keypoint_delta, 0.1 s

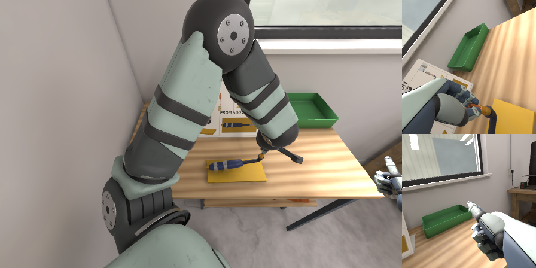R 464 416 209, -46 51 73, 82 -7 57, 0, tips 55 80 67, 19 34 50, 5 31 48, -10 29 45. L 234 479 341, 1 100 0, -45 1 -90, 1, tips 14 -32 104, 20 -47 105, 5 -45 105, -8 -34 51. Base. Head 52 49. Camera 1487, 0 75 66, 100 0 0

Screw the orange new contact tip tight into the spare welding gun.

R500500500501500500501500500t499500500i500504498m500505497r500502497 L500499502497499509504499492t499489496i499505498m500505498r500500498 B500500500 E499500
